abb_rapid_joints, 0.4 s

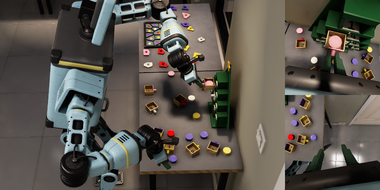R joints 75 96 -71 134 76 -63 27, 349 -401 200, 34 8 -94, 25 -97 0, 50. L joints 108 17 -104 100 56 -75 92, 539 31 206, 57 1 -82, 0 -100 -1, 10. Torso joints 491. Base. Camera 283 -1342 1639, -1 67 -74, 100 -1 -3
T_ROB_R: MoveAbsJ [75.3,96.1,-71.0,134.3,76.0,-63.0,27.3], vmax, fine, tool0;
T_ROB_R: g_MoveTo 50.1;
T_ROB_L: MoveAbsJ [108.1,16.9,-104.4,100.4,55.8,-75.2,92.0], vmax, fine, tool0;
T_ROB_L: g_MoveTo 9.6;
Set_torso [490.7];
Set_base [0.0,0.0,0.0];

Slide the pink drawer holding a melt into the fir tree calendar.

T_ROB_R: MoveAbsJ [75.4,96.1,-70.9,134.3,76.0,-63.0,27.3], vmax, fine, tool0;
T_ROB_L: MoveAbsJ [108.1,15.8,-104.6,94.0,57.2,-72.1,87.5], vmax, fine, tool0;
T_ROB_L: g_MoveTo 6.9;
